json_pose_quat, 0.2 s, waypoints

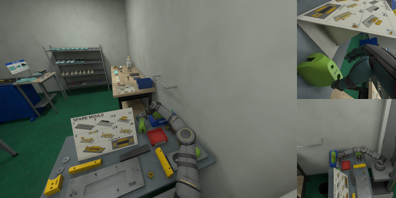R 658 -26 128, 37 -8 -93, 20 98 0, 60, tips 13 3 105, 18 76 106, 4 76 105. Base. Camera 26 129 723, 81 -27 -51, -32 -95 0
{"arm": {"position": [0.658, -0.026, 0.128], "rotation": [0.190, 0.098, 0.977, -0.020], "gripper": 0.060, "thumb": [0.013, 0.003, 0.105], "index": [0.018, 0.076, 0.106], "middle": [0.004, 0.076, 0.105]}, "base": [0.000, 0.000, 0.000]}

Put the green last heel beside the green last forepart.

{"arm": {"position": [0.662, -0.027, 0.119], "middle": [0.003, 0.076, 0.106]}}
